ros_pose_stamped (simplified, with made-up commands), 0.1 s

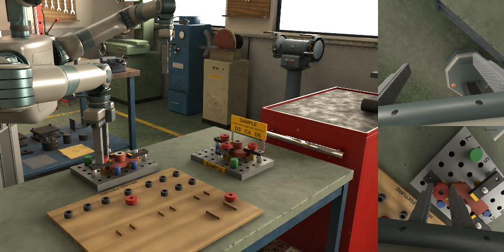R 395 -289 79, 0 0 -100, 15 99 0, 31. L 556 260 273, 0 0 -100, 0 -100 0, 128. Base. Camera 684 -1390 540, -2 95 -31, 100 2 1
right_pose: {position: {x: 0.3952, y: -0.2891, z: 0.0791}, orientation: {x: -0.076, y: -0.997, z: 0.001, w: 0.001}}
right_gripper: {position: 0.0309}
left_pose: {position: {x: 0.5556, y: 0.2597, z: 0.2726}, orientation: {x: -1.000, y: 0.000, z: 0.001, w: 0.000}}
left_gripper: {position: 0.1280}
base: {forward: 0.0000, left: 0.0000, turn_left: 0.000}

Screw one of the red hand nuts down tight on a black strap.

right_pose: {position: {x: 0.3953, y: -0.2893, z: 0.0792}, orientation: {x: -0.348, y: -0.938, z: 0.001, w: 0.002}}
right_gripper: {position: 0.0210}
left_pose: {position: {x: 0.5556, y: 0.2595, z: 0.2729}, orientation: {x: -1.000, y: 0.000, z: 0.002, w: 0.000}}
base: {forward: 0.0003, left: -0.0001, turn_left: 0.000}
